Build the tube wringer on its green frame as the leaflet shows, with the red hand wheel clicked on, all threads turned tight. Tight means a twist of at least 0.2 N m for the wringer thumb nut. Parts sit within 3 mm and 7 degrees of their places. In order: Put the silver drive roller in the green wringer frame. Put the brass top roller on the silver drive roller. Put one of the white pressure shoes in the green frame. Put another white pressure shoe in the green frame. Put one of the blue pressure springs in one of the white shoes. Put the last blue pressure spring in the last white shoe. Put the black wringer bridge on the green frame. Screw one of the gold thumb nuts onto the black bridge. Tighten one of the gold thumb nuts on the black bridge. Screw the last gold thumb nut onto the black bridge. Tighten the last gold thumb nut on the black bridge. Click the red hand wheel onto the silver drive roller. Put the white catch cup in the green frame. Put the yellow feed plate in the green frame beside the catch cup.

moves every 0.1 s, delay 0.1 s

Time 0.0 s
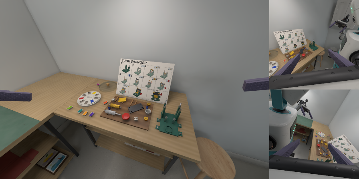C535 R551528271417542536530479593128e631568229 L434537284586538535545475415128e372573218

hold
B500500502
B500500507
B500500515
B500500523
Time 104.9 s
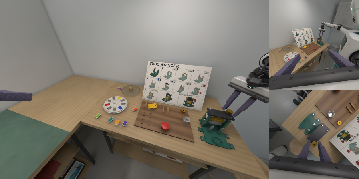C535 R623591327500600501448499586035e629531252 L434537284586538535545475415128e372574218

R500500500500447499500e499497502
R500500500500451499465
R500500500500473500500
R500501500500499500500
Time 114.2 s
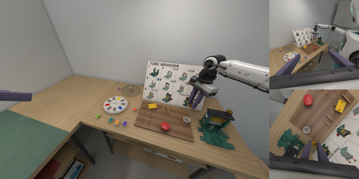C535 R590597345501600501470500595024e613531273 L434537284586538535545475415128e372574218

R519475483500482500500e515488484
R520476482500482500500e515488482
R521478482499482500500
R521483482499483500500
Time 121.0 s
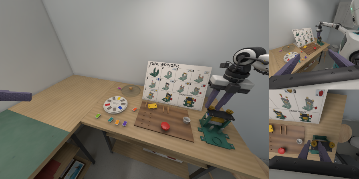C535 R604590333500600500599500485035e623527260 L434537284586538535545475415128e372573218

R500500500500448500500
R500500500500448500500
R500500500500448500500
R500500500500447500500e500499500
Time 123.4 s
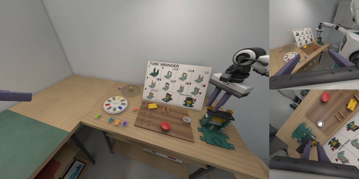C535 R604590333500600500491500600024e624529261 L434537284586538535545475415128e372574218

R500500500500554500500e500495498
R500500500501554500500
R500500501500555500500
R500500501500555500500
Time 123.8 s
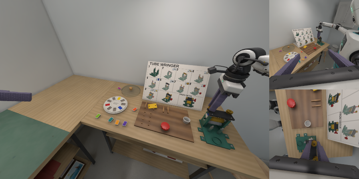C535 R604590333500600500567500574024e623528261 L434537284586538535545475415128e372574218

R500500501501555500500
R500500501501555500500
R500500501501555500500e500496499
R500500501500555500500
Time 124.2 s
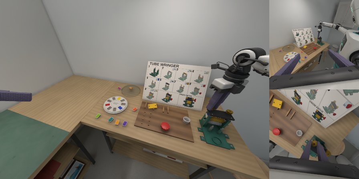C535 R604590333500600500600500500024e623527260 L434537284586538535545475415128e372574218

R501500501500555500500
R501500501501555500500
R501500501501555499500
R501500501500554499500
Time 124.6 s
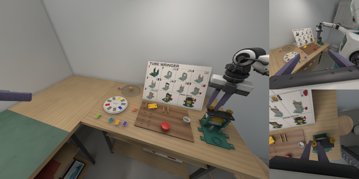C535 R604590333500600500568500426024e623527260 L434537284586538535545475415128e372574218

R501500501500554500500e499495500
R501500501501555500500
R501500500501555500500
R501500500500555500500
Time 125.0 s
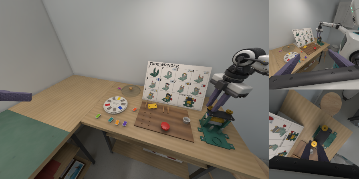C535 R604591333500600500492500400024e623526260 L434537284586538535545475415128e372574218

R501500500500555500500
R501500500500552500511
R501500500500538500500
R501499500500522500500e499495500
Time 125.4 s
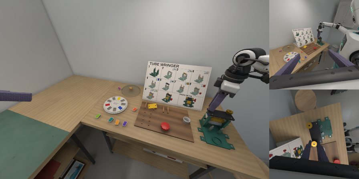C535 R604591333500600500424500435025e623525260 L434537284586538535545475415128e372574218

R500500500500509500500
hold
hold
R500500500
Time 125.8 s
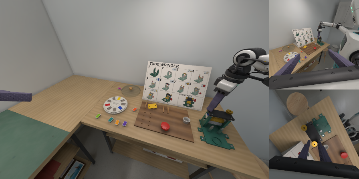C535 R604591333500600501416500445035e623524260 L434537284586538535545475415128e372574218

hold
hold
R500500500500478500500
R500500500500456500500
R500500500500448499500
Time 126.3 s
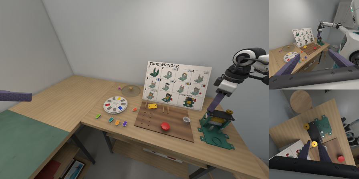C535 R604590333500600500438500421035e623525260 L434537284586538535545475415128e372574218

R500500500500448499500
R500500500500448500500
R500500500499448500500
R500500500500447500500e500500500
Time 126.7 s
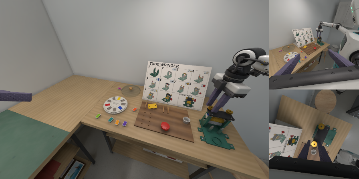C535 R604590333500600500512500401035e623526260 L434537284586538535545475415128e372574218

R500500500500447500500
R500500500500448500500
R500500500500448500500
R500500500500448500500
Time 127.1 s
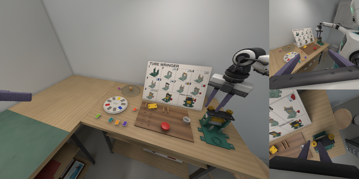C535 R604590333500600500580500439035e623527260 L434537284586538535545475415128e372574218

R500500500500448500500
R500500500500447500500e500499500
R500500500500447500500
R500500500500448500500
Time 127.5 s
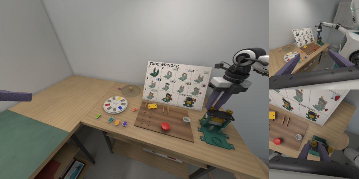C535 R604590333500600500599500515035e623527260 L434537284586538535545475415128e372574218

R500501500500448500500
R500500500500447500500
R500500500500447499500
R500500500500448500500e500499499
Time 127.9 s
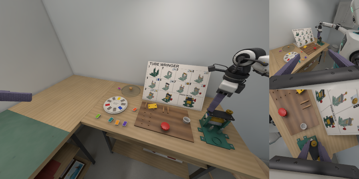C535 R604590333501600501559499581035e624529260 L434537284586538535545475415128e372574218

R500500500500448500500
R500499500500448500500
R500500500499448500500
R500500500499447500500
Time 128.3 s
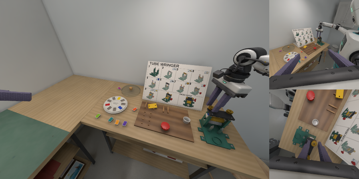C535 R604590333500600500484500599035e624529260 L434537284586538535545475415128e372573218

R499500500500447499500
R500500500500448499500e500500500
R500500500500448500500
R500500500500448500500
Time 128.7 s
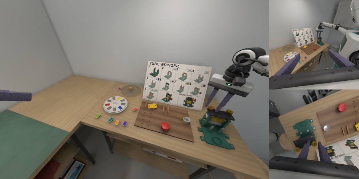C535 R604590333500600500418500558035e624529261 L434537284586538535545475415128e372573218

R500500500500452500465
R500501500499473500500
R500501500500499500500
R500501500500527500500e500496499
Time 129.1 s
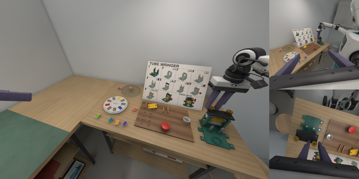C535 R604590333500600500402500521034e624530261 L434537284586538535545475415128e372573218

R500500500500546500500
R500500500500553500500
R500500500500554500500
R500500500500555500500
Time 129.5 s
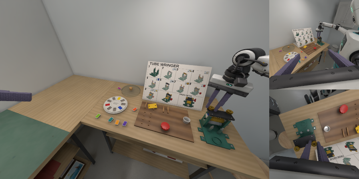C535 R604591333500600500443500582025e624529261 L434537284586538535545475415128e372574218

R500500500500555500500
R500500500500555500500e500496498
R500499500501555500500
R500499500501555500500
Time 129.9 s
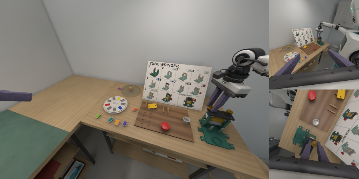C535 R604590333500600500522500598025e624528260 L434537284586538535545475415128e372573218

R500499500501555500500
R500499501501555500500
R500499501501555500500
R500499501501554500500e500495499
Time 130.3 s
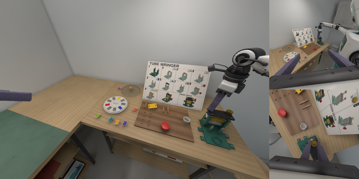C535 R604591333500600500587500549025e623528261 L434537284586538535545475415128e372573218

R500499501501554500500
R500499501501555500500
R500499501501555500500
R501499501500555500500
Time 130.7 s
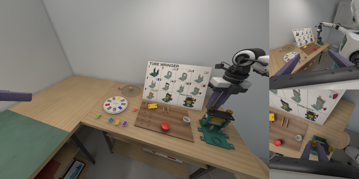C535 R604591333500600500595500470025e623527260 L434537284586538535545475415128e372574218

R501499501500555500500
R501499501501555499500e500495498
R501499501501555499500
R501499501500555500500
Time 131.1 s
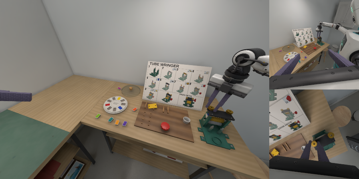C535 R604591333500600500542500409025e623526260 L434537284586538535545475415128e372574218

R501499501500555500500
R501499500500555500500
R501499500500555499500
R501499500500555499500e499494499
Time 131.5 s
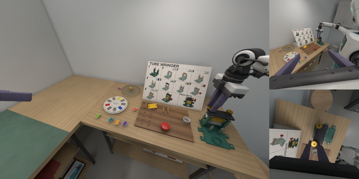C535 R604591333500600500461500408025e623526260 L434537284586538535545475415128e372574218

R501499500500552500510
R501499500501537500500
R501499500501521500500
R501499500500510499500
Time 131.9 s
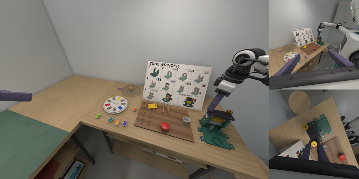C535 R604591333500600501418500443028e623525260 L434537284586538535545475415128e372574218

hold
hold
hold
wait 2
R499500500500478500500
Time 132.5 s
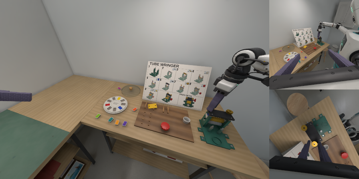C535 R604591333501600500416501446035e623524260 L434537284586538535545475415128e372574218

R500500500500455500500
R500500500499448500500
R500500500499448500500
R500500500500447500500
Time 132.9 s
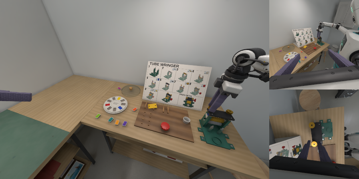C535 R604591333501600500464500407035e623526261 L434537284586538535545475415128e372574218

R501500500500448500500e500499500
R500500500500448500500
R499500500500447500500
R500500500500447500500
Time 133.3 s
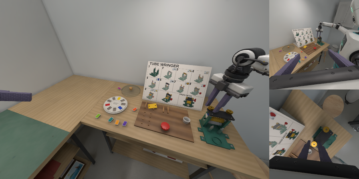C535 R604590333500600500541500409035e623526260 L434537284586538535545475415128e372574218

R501500500500448500500
R500500500500448500500
R500500500500448500500
R500500500500448500500e500499500
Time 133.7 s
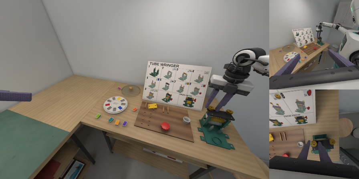C535 R604591333500600500594500465035e624528260 L434537284586538535545475415128e372574218

R500500500500447500500
R499500500500447500500
R500500500500448500500
R500500500500448500500
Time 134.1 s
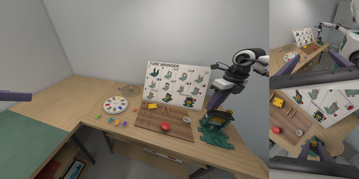C535 R604591333500600500590500543035e624528260 L434537284586538535545475415128e372574218

R500500500500448500500
R500500500500447500500e499498502
R500500500500447499500
R500500500500448499500
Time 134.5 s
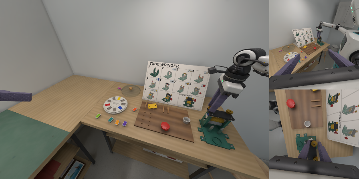C535 R604591333500600501533499594035e624528260 L434537284586538535545475415128e372574218

R500500500499448500500
R500500500499448500500
R500500500500447500500
R500500500500447500500
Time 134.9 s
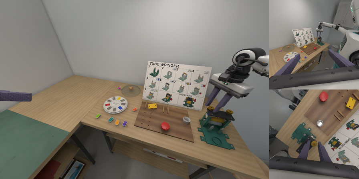C535 R604591333500600500456500590035e624530260 L434537284586538535545475415128e372574218

R500500500500448500500e500497499
R500500500500448500500
R500499500500452499465
R500501500500473499500
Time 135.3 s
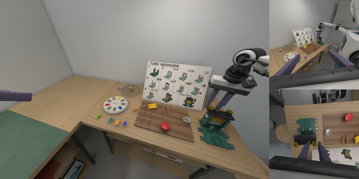C535 R604590333500600501405500532035e624529260 L434537284586538535545475415128e372574218

R500501501500500500500
R500500500500527500500
R500500500500545500500
R500500500500553500500
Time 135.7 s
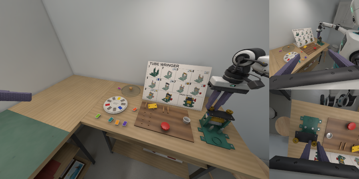C535 R604591333500600500410500544025e624530260 L434537284586538535545475415128e372574218

R500500500500555500500
R500500500500555500500
R500500500500555500500e500496498
R500500500501555500500
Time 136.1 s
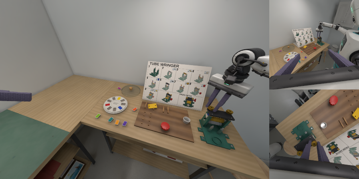C535 R604591333501600500471500596025e623529261 L434537284586538535545475415128e372574218

R500500500501555500500
R500500500501555500500
R500500501501555500500
R500500501501554500500
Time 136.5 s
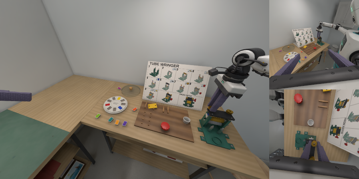C535 R604591333501600500551500586025e623529261 L434537284586538535545475415128e372573218

R500500501501554500500e500496499
R500500501501555500500
R500500501501555500500
R500500501501555500500
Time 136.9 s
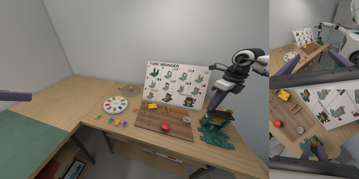C535 R604591333500600500598500521025e623528261 L434537284586538535545475415128e372574218

R500500501501555500500
R501500501501555500500e500495499
R501500501501555499500
R501500501501555499500
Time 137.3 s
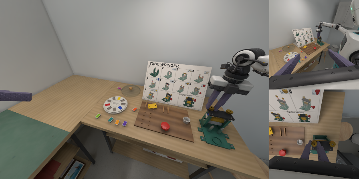C535 R604591333500600500581500442025e623526260 L434537284586538535545475415128e372574218

R501499501500555500500
R501499501500555500500
R501499501501555500500
R501499500501554499500
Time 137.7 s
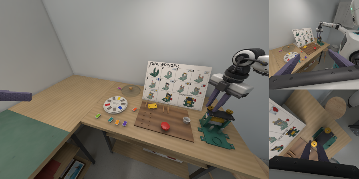C535 R604591333500600500512500401025e623526260 L434537284586538535545475415128e372573218

R501499500500554499500e499494499
R501499500500555500500
R501499500500553500510
R501499500500538500500
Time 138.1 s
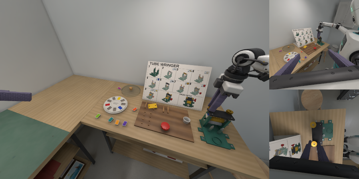C535 R604591333500600500435500424025e623525260 L434537284586538535545475415128e372573218

R501499500500521500500
R501499500500509500500
hold
R500501500500500500500
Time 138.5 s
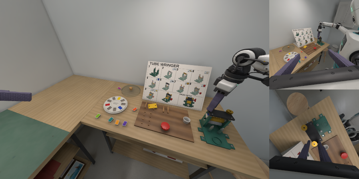C535 R604590333500600500416500446035e623525260 L434537284586538535545475415128e372574218

hold
hold
hold
R500500499500478500500
R500500499500455500500
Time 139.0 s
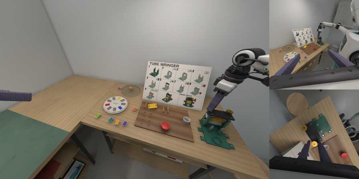C535 R604591333500600500424500435035e623525260 L434537284586538535545475415128e372574218

R500500500500447500500
R499500501500447500500
R500500500500447499500e499498502
R500500500500446499500
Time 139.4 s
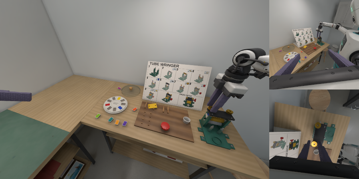C535 R604591333500600500494500400035e623526260 L434537284586538535545475415128e372574218

R500499500500446500500
R500500500500447500500
R500500500500447500500
R500500500500447500500
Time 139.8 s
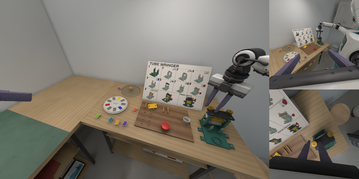C535 R604591333500600500568500427035e623527260 L434537284586538535545475415128e372574218

R500500500500447500500
R500500500500447500500
R500500500500446500500e499498502
R500500500500446499500
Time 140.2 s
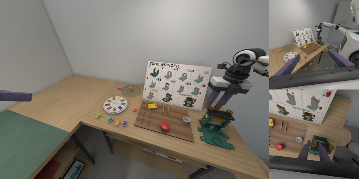C535 R604591333500600500600500499035e624528260 L434537284586538535545475415128e372574218

R500500500500447499500
R500501500499447500500
R500500501499447500500
R500499500500447500500
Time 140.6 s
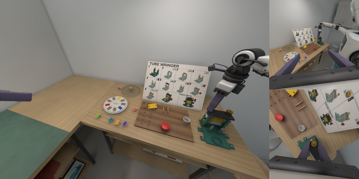C535 R604591333501600500570499571035e623528261 L434537284586538535545475415128e372574218

R500500499500447500500
R500500500500446500500e500499500
R500500500499446500500
R500500500499447500500
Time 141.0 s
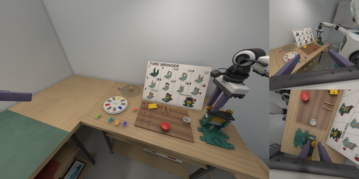C535 R604591333500600500497500600035e624529260 L434537284586538535545475415128e372574218

R500501500500447500500
R500500500500447500500
R500499500500447500500
R500500500500447500500e500499500
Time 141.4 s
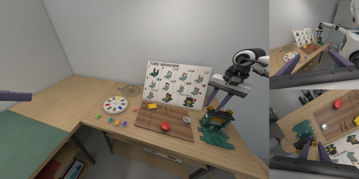C535 R604591333500600500426500567035e624530261 L434537284586538535545475415128e372574218

R500501500500446499500
R500500500500451499465
R500500500500473500500
R500501500500499500500
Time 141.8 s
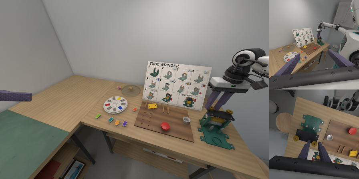C535 R604591333500600501400500509035e624530260 L434537284586538535545475415128e372574218

R500501500500526500500
R500500500500545500500
R500500500500552500500e499497501
R500500500500553500500
